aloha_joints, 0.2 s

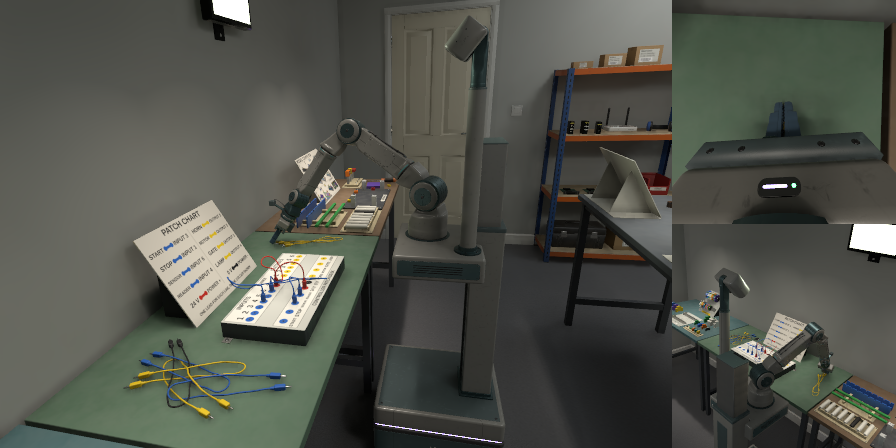R joints 20 50 17 98 34 0 124, 715 -47 16, 57 10 -82, 17 -99 0, 2. Torso joints 520. Base. Camera 36 1477 639, 24 -92 -32, -97 -23 -5
[0.342, 0.878, 0.292, 1.714, 0.586, -0.004, 2.164, 0.02, 0.520, 0.000, 0.000, 0.000]

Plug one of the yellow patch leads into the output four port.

[0.357, 0.880, 0.292, 1.702, 0.581, 0.010, 2.155, 0.00, 0.520, 0.000, 0.000, 0.000]
